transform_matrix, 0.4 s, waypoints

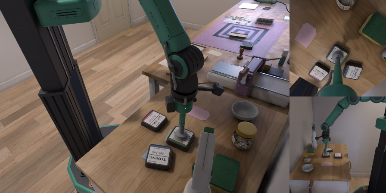R 388 -416 16, 0 0 -100, 0 -100 0, 40. Camera 281 -816 532, 1 77 -64, 99 -8 -8
matrix: 1.000 0.002 -0.001 0.388 0.002 -1.000 0.001 -0.416 -0.001 -0.001 -1.000 0.016; gripper: 0.040

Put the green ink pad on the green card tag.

matrix: 1.000 0.002 -0.001 0.382 0.002 -1.000 0.000 -0.410 -0.001 0.000 -1.000 0.053
